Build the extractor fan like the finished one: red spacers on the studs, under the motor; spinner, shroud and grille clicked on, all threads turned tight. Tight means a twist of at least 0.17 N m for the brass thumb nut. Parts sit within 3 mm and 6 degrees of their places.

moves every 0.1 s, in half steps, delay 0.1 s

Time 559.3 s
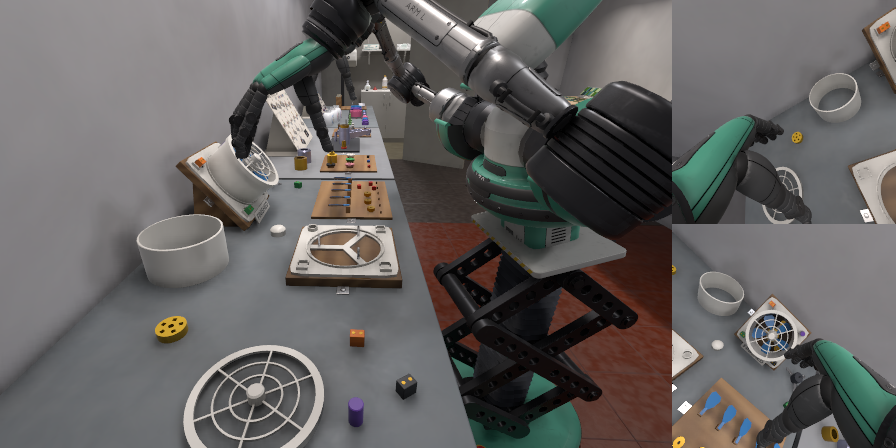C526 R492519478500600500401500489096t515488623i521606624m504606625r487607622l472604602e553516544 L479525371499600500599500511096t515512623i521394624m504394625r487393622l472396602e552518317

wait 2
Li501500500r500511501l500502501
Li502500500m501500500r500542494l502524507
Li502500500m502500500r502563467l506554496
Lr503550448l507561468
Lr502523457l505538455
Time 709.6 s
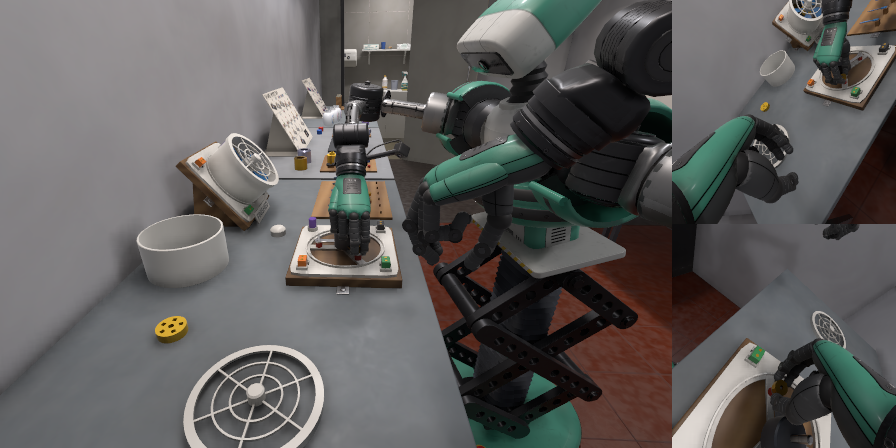C526 R507582397500600499496499400014t515532624i524561625m506561624r490540564l479539558e517525504 L528545329500600500588500452024t515473624i524433625m506434625r490459566l479461560e622534302

R502500501500582500500t502522492i498489496m499493497r500500497l501501497e502478490
R500500500501594498500t503523491m499492496r500500497e489520478
R498500499501604498500t503521492r500500497l500500498
R496498498500614500500t503520493m500493497r500501497l500500498
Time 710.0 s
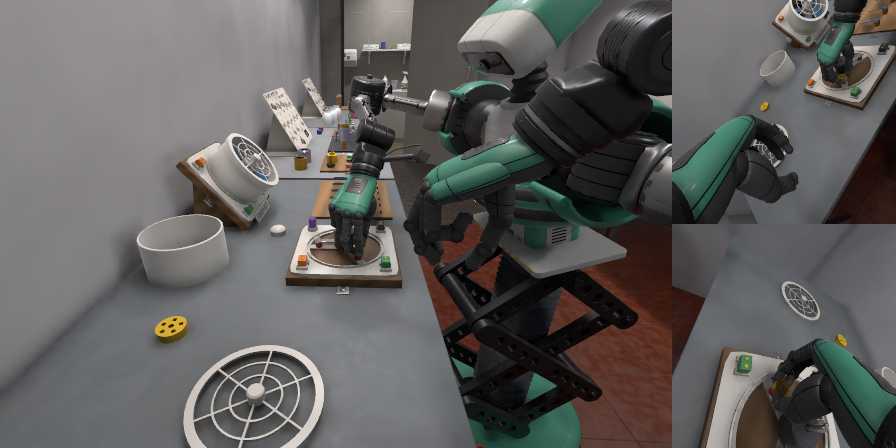C526 R507582397500600500446500416013t515533624i524561625m506561624r490540561l479540555e517522503 L528545329500600500588500452024t515473624i524433625m506434625r490459566l479461560e622534302

R498498499502620501500t502517494i499491497m500494498r500500498
R496498498502626501500t500508498i499496499m500497499r499500500
R496498498502626501500t499500500i500501500m500501500r500500502l500500501e497502376
R498498499502590501500t500500499
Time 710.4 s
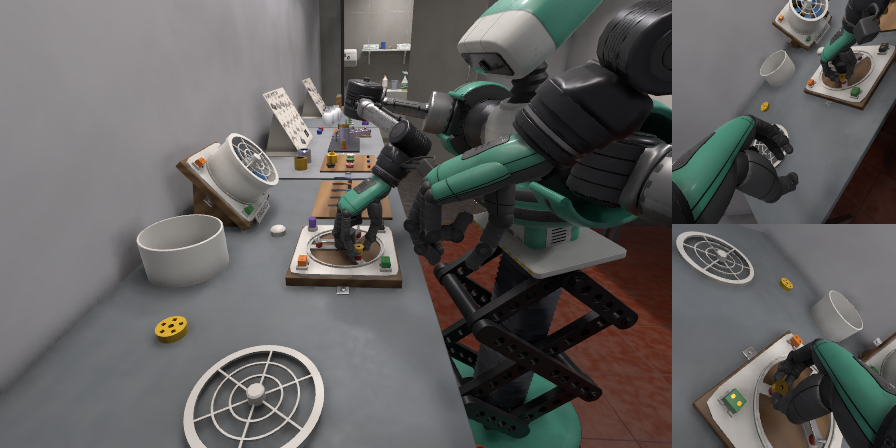C526 R507582397500600499401500484014t515532624i524561625m506560624r490540558l479540553e514523485 L528545329500600500588500452024t515473624i524433625m506434625r490459566l479461560e622534302

R499498502502540501500t501500499i500502500m500502500
R500500504503476499500t502500499i500503500m500502500
R499500502503418499500e499494571
R499502502500384500500m500500499e503494607
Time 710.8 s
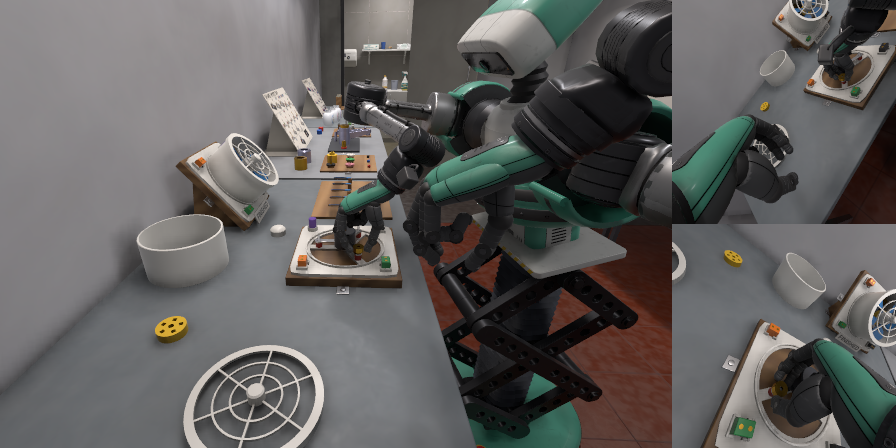C526 R506581397500600499401500516019t515529624i524563625m506563624r491540560l479540554e514523476 L528545329500600500588500452024t515473624i524433625m506434625r490459566l479461560e622534302

R501502503500376500500t500501500m500499500
R501500503499380502500
R500498500497386501500t500502500e518506583
R502500501498394499500t500498501i500497501m501499502r499500506l500499506e517492559
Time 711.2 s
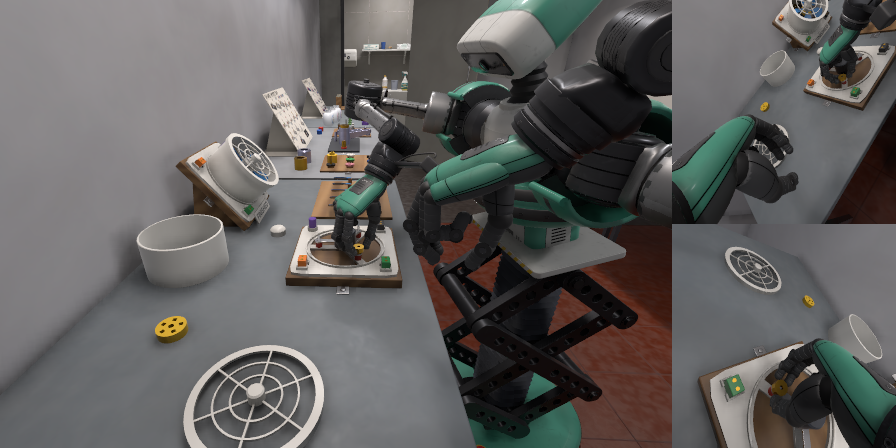C526 R506582397500600501422500438020t515529624i524565625m506563624r491540560l479540554e515524497 L528545329500600500588500452024t515473624i524433625m506434625r490459566l479461560e622534302

R500498500498402499500t500503500i500499500m501500501l500499505
R500498500498408499500t501513497i499494498m500495498r500501502l500500502
R499498497496430498500t502523492i498490496m499490495r500500497l501501497e497528503
R501498498496464500500t502525490i498489496m499489495r500500497l501501497
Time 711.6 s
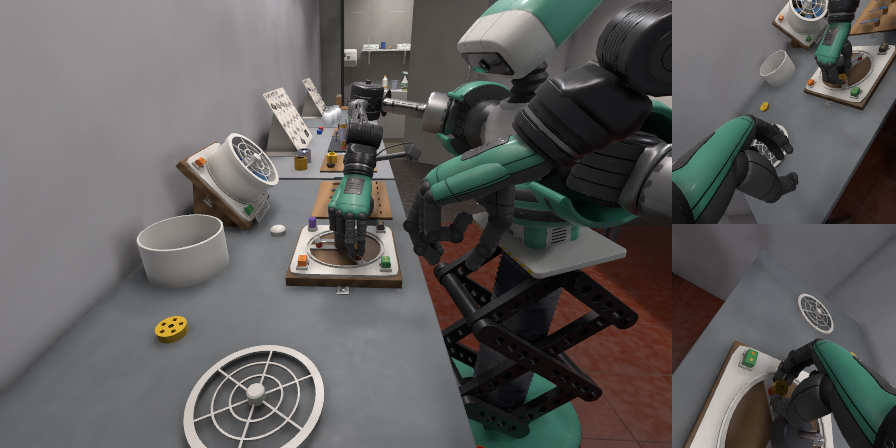C526 R507582397500600501481501402016t516531624i523562625m506562625r490540565l478539559e517526505 L528545329500600500588500452024t515473624i524433625m506434625r490459566l479461560e622534302

R501498498497508501500t501525490i499488496m500489495r500500497l501501498
R501498498500552500500i499488496m500490496r500500497l500500498
R501498498503578499500l500500498e500490496
R501500498502594501500t501524491i498490497r500501497l500500498e490534483
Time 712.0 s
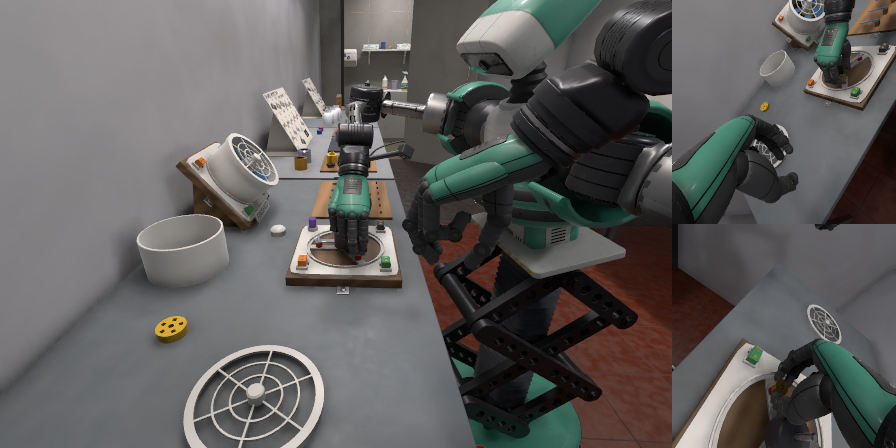C526 R507582397500600500481500402013t516533624i524561624m506561624r490540561l479540555e517525505 L528545329500600500588500452024t515473624i524433625m506434625r490459566l479461560e622534302

R498500499500606500500t502522492i498491497r500501497l500501498e484542461
R496498498500616500500t503520493i498493498m500490496l500501498
R496498498502622501500t502517494i499494498m500491496r500501498l500501498
R496498498502626501500t501509497i499497499m500496498r500501500l500500499
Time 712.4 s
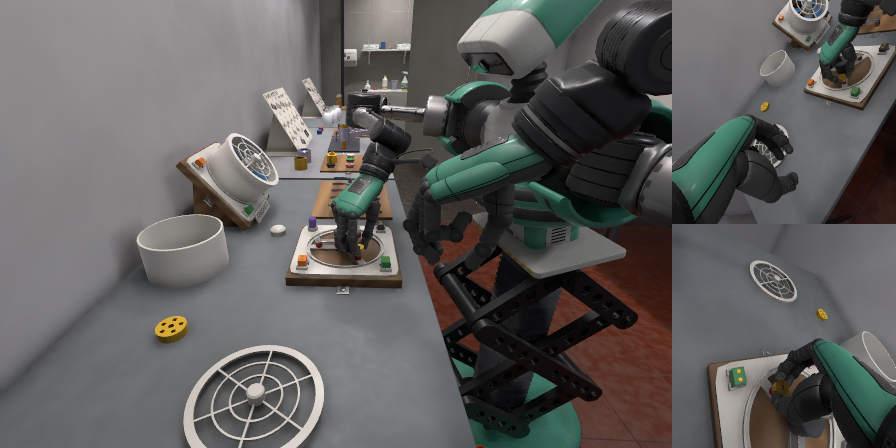C526 R507582397501600500420501439013t515533624i524560625m506561625r490541557l478541552e515530497 L528545329500600500588500452024t515473624i524433625m506434625r490459566l479461560e622534302

R498498499502626501500t499501500i501500500m499500500r500500501l500499501e496490379
R497498501502598501500t499500500i500501500m500501500e504486402
R499496502502552501500t500500499i500502500m500502500
R501498503502488501500t501500499i500503500m500502500
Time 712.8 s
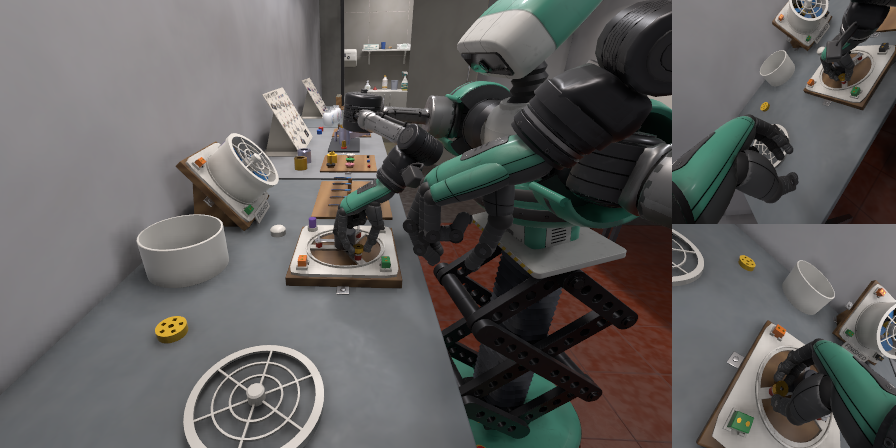C526 R506582397500600499402500518016t514530624i524560625m506562625r490541558l478540552e513528476 L528545329500600500588500452024t515473624i524433625m506434625r490459566l479461560e622534302

R501502503500428500500t501499499m500503500e499490565
R499502502500390500500m500502500
R501500503500376500500m500501500e509502616
R501502503500376500500
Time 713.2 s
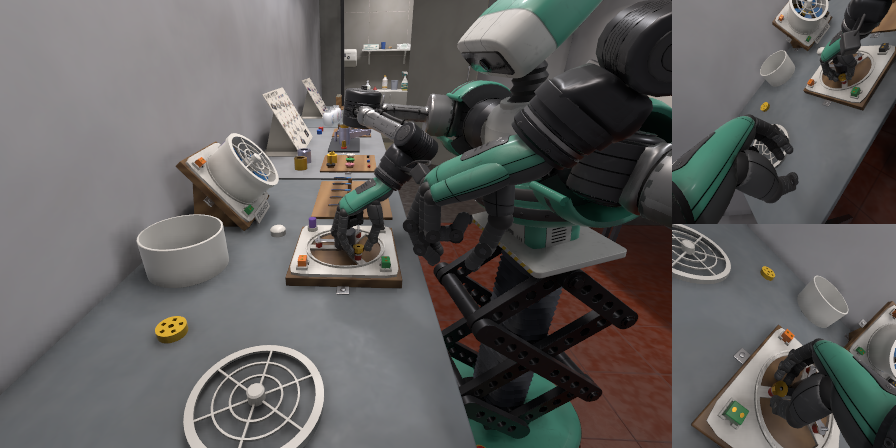C526 R506582397500600500402500481021t515528623i524563625m506565625r490541558l478540553e513527486 L528545329500600500588500452024t515473624i524433625m506434625r490459566l479461560e622534302

R500500500497382501500i500501500r500500502l501500502e517516589
R500498500496390500500t500501501i500499501m500497500r500499508l501499507e517508563
R500498500496398500500t500502501i500497501m500496500
R500498500498404499500
